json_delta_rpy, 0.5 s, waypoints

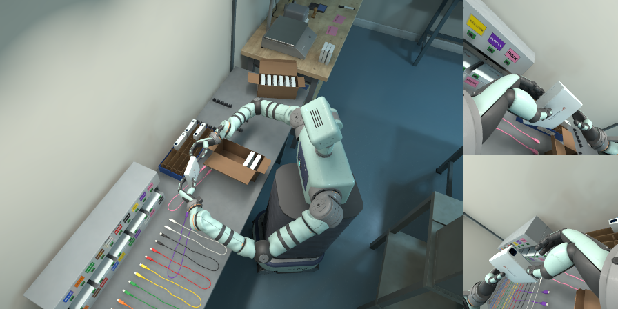R 574 -90 234, 25 97 -4, 95 -26 -18, 33, tips 13 17 105, 20 62 106, 5 62 105. L 605 37 238, -25 -97 -1, -95 24 18, 18, tips 12 -24 104, 20 -54 105, 5 -54 105. Base. Camera 492 697 1348, -6 -58 -81, -100 5 3

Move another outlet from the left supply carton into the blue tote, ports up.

{"right": {"position": {"x": -0.1, "y": 6.9, "z": 3.8}, "rotation": {"roll": 2.6, "pitch": -0.9, "yaw": 0.2}, "grip": 0.41, "thumb": {"thumb_x": 0.1, "thumb_y": -0.1, "thumb_z": 0.0}, "index": {"index_x": 0.0, "index_y": 0.1, "index_z": 0.0}, "middle": {"middle_x": 0.0, "middle_y": -0.3, "middle_z": 0.0}}, "left": {"position": {"x": -0.2, "y": 0.1, "z": 0.3}, "grip": 0.04, "thumb": {"thumb_x": 1.4, "thumb_y": -14.0, "thumb_z": -4.0}, "index": {"index_x": -0.8, "index_y": 6.8, "index_z": -2.0}, "middle": {"middle_x": 0.0, "middle_y": 7.0, "middle_z": -3.0}}}
